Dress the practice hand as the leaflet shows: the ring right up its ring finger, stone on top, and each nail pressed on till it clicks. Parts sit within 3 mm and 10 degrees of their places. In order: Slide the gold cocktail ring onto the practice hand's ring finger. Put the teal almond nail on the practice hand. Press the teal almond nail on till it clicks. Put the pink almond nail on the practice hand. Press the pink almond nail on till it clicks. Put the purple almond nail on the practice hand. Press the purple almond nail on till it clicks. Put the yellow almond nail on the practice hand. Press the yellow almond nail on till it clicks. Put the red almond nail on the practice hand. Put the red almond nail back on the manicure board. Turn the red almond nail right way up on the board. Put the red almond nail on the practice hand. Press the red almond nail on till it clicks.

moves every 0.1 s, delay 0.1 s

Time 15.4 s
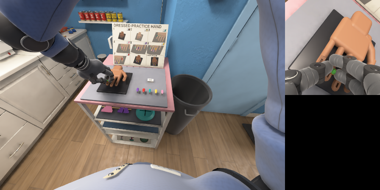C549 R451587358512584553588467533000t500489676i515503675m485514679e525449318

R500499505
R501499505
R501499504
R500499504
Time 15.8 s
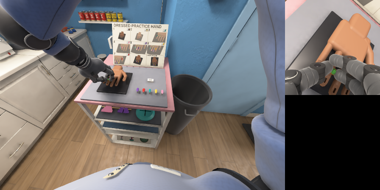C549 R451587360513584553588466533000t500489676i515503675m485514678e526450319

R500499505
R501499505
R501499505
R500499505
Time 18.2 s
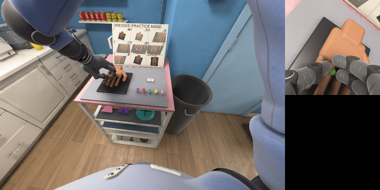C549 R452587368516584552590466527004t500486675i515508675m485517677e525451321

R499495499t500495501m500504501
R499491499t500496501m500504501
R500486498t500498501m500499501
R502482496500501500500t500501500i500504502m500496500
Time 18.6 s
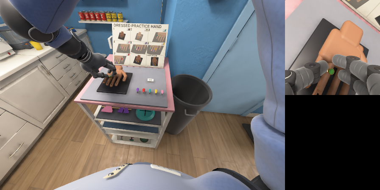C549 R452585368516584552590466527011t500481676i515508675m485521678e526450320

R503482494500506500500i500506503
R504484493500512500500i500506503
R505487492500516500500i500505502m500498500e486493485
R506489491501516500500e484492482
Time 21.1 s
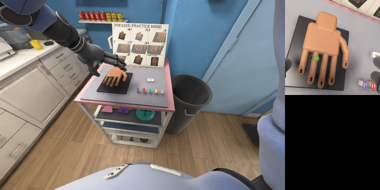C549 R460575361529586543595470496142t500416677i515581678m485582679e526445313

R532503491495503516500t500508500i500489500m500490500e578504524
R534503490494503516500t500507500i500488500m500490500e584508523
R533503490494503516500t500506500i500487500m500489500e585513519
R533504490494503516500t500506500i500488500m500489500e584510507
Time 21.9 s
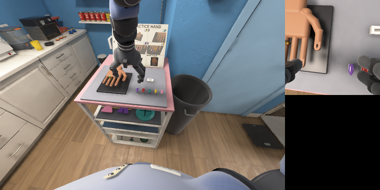C548 R487579352491596527599512491097t500435677i515552678m485556678e589448321

R532505490491501497500t500509500i500488488m500488494
R532506489491500496500t500509500i500487484m500488489
R532508490491500496500t500510500i500489488m500487483e524509498
R530513491491500495500t500511494i500490493m500489487e518509501
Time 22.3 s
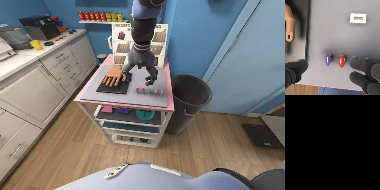C549 R499582348493598516599509489073t500444677i515537666m485542673e605454320

R526517492491500495500t500512489i500491498m500490492e512511506
R519517494492500496500t500512485i500488500m500490498e509512508
R513514495494500497500t500513487i500488500m500488500e505509507
R506508497497500498500t500510492i500495500m500488500
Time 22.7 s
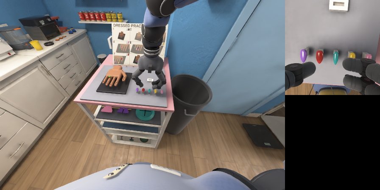C549 R511589344499600503599502488044t500460667i515525660m485529660e611458321

R502502498t500507497i500495500m500495500
Rt500505499m500495500
R499499499t500505500m500497500
Rt500508500
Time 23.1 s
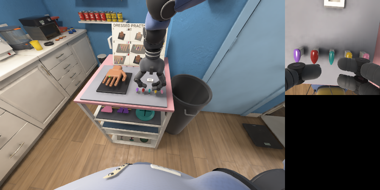C549 R513591344500600501599500488023t500471658i515517660m485518660e611459322

hold
Rt500506500
R498499499t500505500
Rt500501500
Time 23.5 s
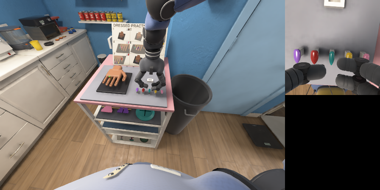C549 R513591344500600501599500488015t500479659i515516660m485516660e611459322

Rt500501499i500498499m500498499
Ri500499500m500499500
Rt500503499i500498499m500498499
R499501500t500505498i500497498m500497498
R499506503t500502501i500501501m500501501
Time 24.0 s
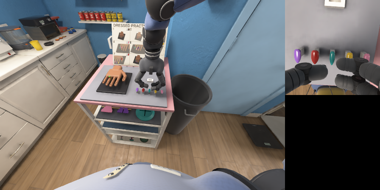C549 R513591344500600501599500488010t500482658i515515660m485515659e611459323

R499511505i500502501
R499513505499501500500
R500513503m500501500
R500511500500500500500
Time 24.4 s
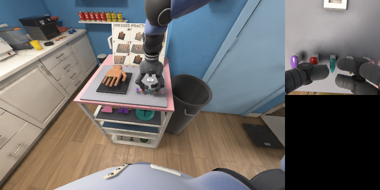C549 R513596346500600499599500487010t500483659i515516660m485516660e610462326

R499508499
hold
R499500499
hold
Rt500499500
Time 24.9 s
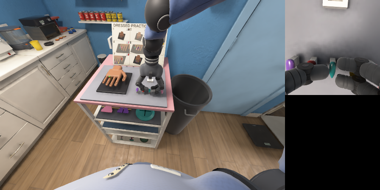C549 R513599346500600500599500488010t500483658i515516660m485516660e609465328

Rt500505500i500495500m500495500
hold
Ri500495500m500495500
Rt500499500i500495500m500495500
Rt500502498i500497498m500498498
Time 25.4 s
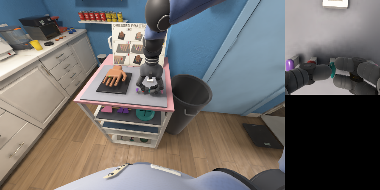C549 R513599346500600500599500488002t500487659i515512660m485512660e610465328

Rt500507495i500494496m500494496
Rt500512492i500491494m500491494
Rt500512493i500490494
Ri500489493m500489493
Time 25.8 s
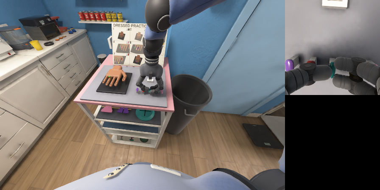C549 R513599346500600500599500488001t500488657i515512660m485511660e609465328

Rt500509496i500490494m500491495
Rt500506498i500491495m500493496
Rt500504499i500493496m500495497
Rt500501501i500495498m500497498
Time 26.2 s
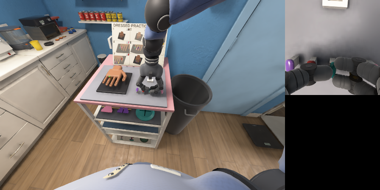C549 R513599346500600500599500488000t500489657i515512660m485511660e609465328

R499497499t500500501i500496498m500498498
R498491499
R496483500501500500500e503491491
R493472500504500502500i500498499m500498499e505485483
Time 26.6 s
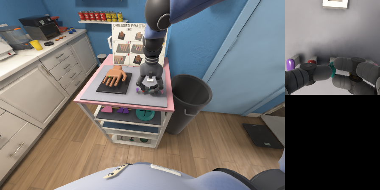C549 R513599346500600500599500488001t500488658i515511660m485511660e610464328

R486466499508500504500t500502499e507484480
R475471500512500507500e504488485
R464481502514500509500e495492494
R455491503515500509500e482495504
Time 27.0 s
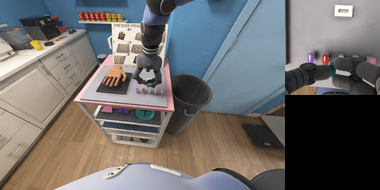C549 R509587347496600508599505488001t500487658i515510660m485510660e611457320

R449498504513500508500e469497511
R446500505509500506500e458497515
R445499505e450497516
R444500505498500498500e443499517
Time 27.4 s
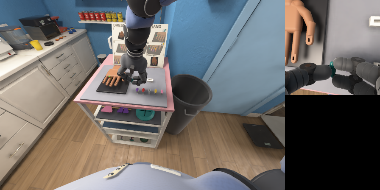C549 R489584349485595527598519490001t500487658i515510660m485510660e596454324

R444500506493500495500e438502516
R443499507490500492500e434505515
R447500507488500491500e433508513
R453505506489500492500e439511511
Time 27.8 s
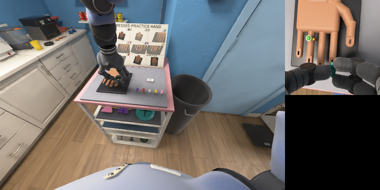C549 R463584352491598520599511489001t500487658i515510660m485510660e569453330

R463508504492500494500
R475509502496500497500
R485507501499500499500
R493503500500500500500
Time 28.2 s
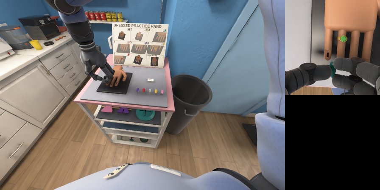C549 R448586354501600507599500488001t500487658i515510660m485510660e547458333

hold
hold
hold
hold
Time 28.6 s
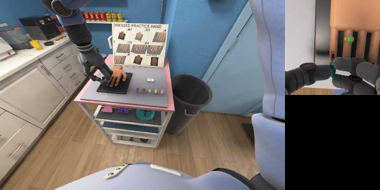C549 R445588355501600507599500488001t500487658i515510660m485510660e545459334

R500502505500502500500
R501504510501503500500
R501506508
R500507503
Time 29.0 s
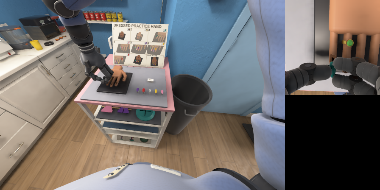C549 R446589357501600507599500485001t500487658i515510660m485510660e545460335

R499507500
R499505499
hold
hold
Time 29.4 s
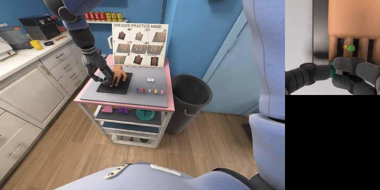C549 R446592358501600507599500485001t500487658i515510660m485510660e545461336

Ri500499499m500499499
Rt500501500i500499500m500499500
Rt500499500i500501500m500501500
Rt500497500i500502500m500502500
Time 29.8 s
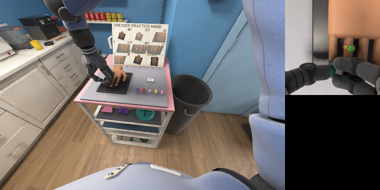C549 R446592358501600507599500485001t500487658i515510660m485510660e545461336

Rt500496500i500504500m500504500
Ri500504500
Rm500503500
Ri500503500m500503500
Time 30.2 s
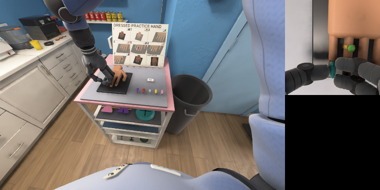C549 R446592358501600507599500485008t500483658i515514659m485514659e545461336

R500499500
R501495500500500499500i500502501m500502501
R503491500499500497500i500502501
R506494501499499495500i500500501
R508500502499498493500
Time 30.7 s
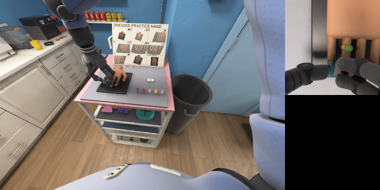C549 R447590358503600507599498485010t500483658i515516660m485516660e544460335

R505504501
R500507500500499498500
R499508499t500499501
R499509499t500498503
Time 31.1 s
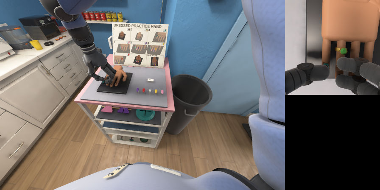C549 R449591359509599506599492488009t500484656i515516660m485516660e540459334

R500509499
Rt500496506
hold
Rt500495507m500499500
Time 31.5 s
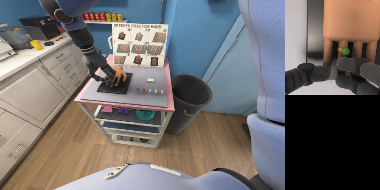C549 R448592359509599506599492488008t500486655i515516660m485516660e539460334

Rt500494508
hold
R501506499t500493509
R503499498t500492509
R507491497500500500500t500491510e507493494
R517482495504500503500
R528477492509500506500
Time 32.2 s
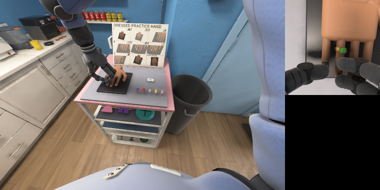C549 R450590359508599506599493488012t500481661i515516660m485515660e542458333

R541482489512500509500t500503497
R548492487513500510500t500505494
R552498487512500509500t500505494m500501500e567493489
R551499487509499507500e563495487
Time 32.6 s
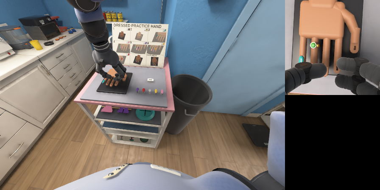C549 R465583355496597522599507488013t500480662i515516660m485515660e566452328

R550499487505499504500e561500488
R551500488501500502500e560505488
R551499489499500501500e560507486
R551498489498499500500e559509483
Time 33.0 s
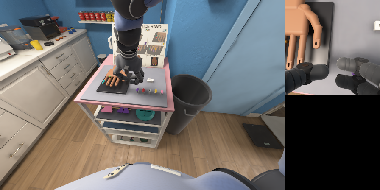C549 R488584350488594531598516490011t500483659i515516660m485516660e593451322

R550499489494499498500e555511483
R550500489490500495500e549512484
R548501490486500493500e539512487
R545504491484500492500e529511492
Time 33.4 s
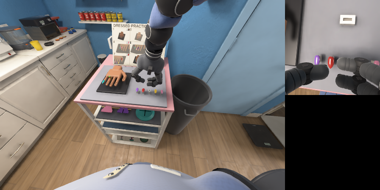C549 R507584346488596526598515490011t500483659i515516660m485516660e617455314

R538509493485500492500e518511499
R529515495488500493500e510512506
R520516496493500495500e506511507
R511512497496500498500e504507505
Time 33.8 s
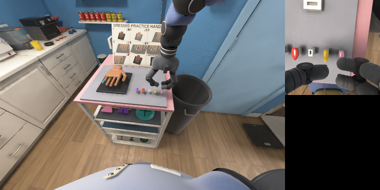C549 R527588342498600504599502488011t500483659i515516660m485516660e627460312

R504505498e502504503
Re501502502
R499499499
hold
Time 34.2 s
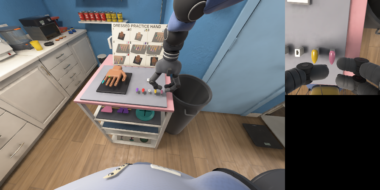C549 R531592341499600500599501488011t500483659i515516660m485516660e628462313

R499500500
R499505503
R499510506500501499500
R499512506
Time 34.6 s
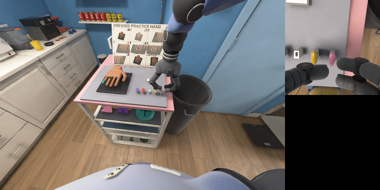C549 R531593342500600500599500488011t500483659i515516660m485516660e628462315

R499512504
R499511502
R499509500
R499504499
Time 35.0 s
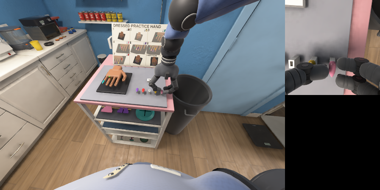C549 R531599344500600500599500487011t500483659i515516660m485516660e626465319

hold
hold
Rt500504501i500495500m500495500
hold
Rt500504500i500494499m500495500
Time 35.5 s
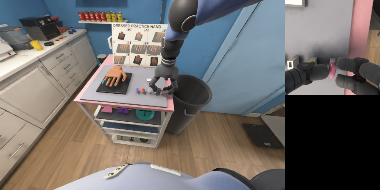C549 R531600344500600500599500487009t500484658i515515661m485516660e626466320

Rt500504500i500494500m500495500
Rt500502498i500497498m500498498
Rt500507495i500494496m500495496
Rt500511492i500490493m500492494
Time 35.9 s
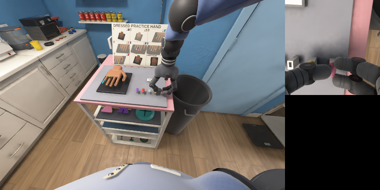C549 R531599344500600500599500487002t500486659i515511661m485511661e626466320

Rt500513492i500489493m500491495
Rt500513492i500487493m500490495
Rm500491495
hold
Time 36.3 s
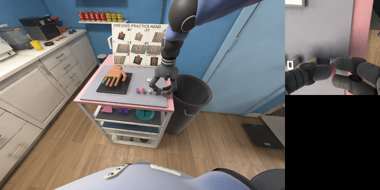C549 R531600344500600500599500487002t500487658i515512660m485510660e626466320

hold
R499493499
R497484499501499500500
R493472499504500501500e504486482
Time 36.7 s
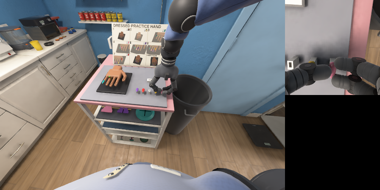C549 R531599344500600500599500487000t500487658i515511660m485510660e626466319

R488466499506500503500t500509494i500491495m500494496e504484478
R476470499510500505500t500507496i500493496m500496497
R465479500514500507500t500505497i500495497m500498498
R456490501515500508500t500502498i500497498m500499499e485493504
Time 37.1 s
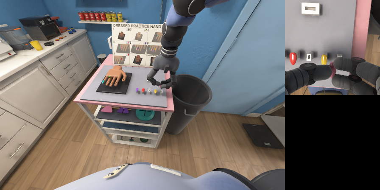C548 R525587345496599510599505488000t500487658i515511660m485510660e626459312

R449497502514500508500e473492511
R446500502510499506500e459492518
R445500502506499503500e452492520
R445500502503500502500e448493520
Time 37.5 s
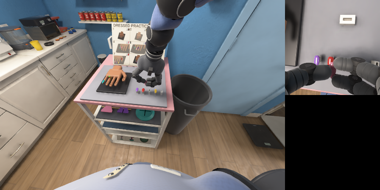C549 R504584346487595528598517490001t500487658i515511660m485510660e612454316

R445500502501500501500e446496518
R445499503497500498500e444498518
R445500504493500495500e441501517
R445500505490500493500e439505517
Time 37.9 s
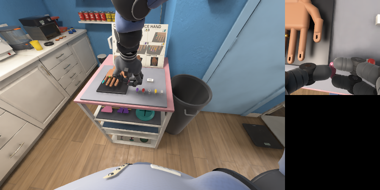C549 R481584348487595529598516490001t500487658i515511660m485510660e587451323

R446500505488500492500e438508517
R452504504488500493500e443511515
R460508502491500495500e453512512
R473509501495500497500
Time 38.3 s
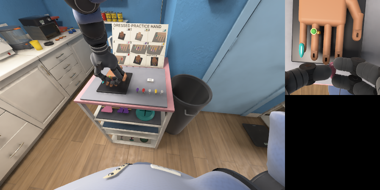C549 R461585350497599514599504488001t500487658i515511660m485510660e560453329

R484507501
R493504500
R497501499
hold
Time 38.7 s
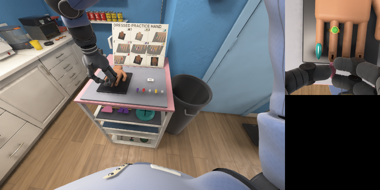C549 R451588350502600507599499488001t500487658i515511660m485510660e550456332

hold
R500501505500499500500
R501503510499498500500
R501505508
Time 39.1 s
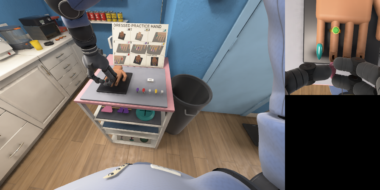C549 R451589351501600508599500489001t500487658i515511660m485510660e550456332

R500507503
R499506500
R499504499
hold
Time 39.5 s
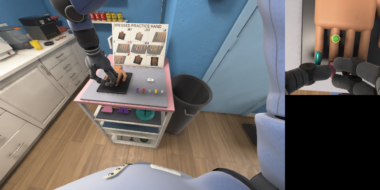C549 R452592354501600506599500490001t500487658i515511660m485510660e550458334

R499501499
hold
hold
R499499499
hold
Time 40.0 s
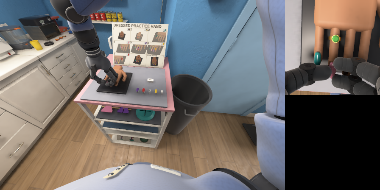C549 R452592354501600507599500490001t500487658i515511659m485510659e550459334

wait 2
Rt500501500i500498500m500499500
Ri500499500m500499500
Rt500499500i500501500m500501500
Rt500497500i500503500m500503500
Rt500496500i500504500m500504500
hold
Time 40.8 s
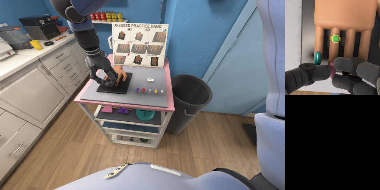C549 R452592354501600507599500490003t500486658i515511659m485511659e550459334

Rt500497500i500503500
Ri500501500m500501500
R499498499
R501494499500500499500t500498501
R503493500500501497500t500500501m500502500
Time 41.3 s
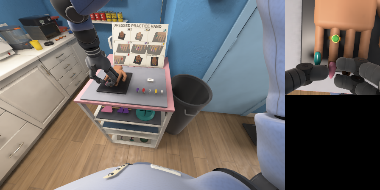C549 R452592354501600507599500490009t500483657i515515660m485514660e550459334

R507496501499502494500i500501500
R507501501499502493500
R503505501500501495500
R500507500
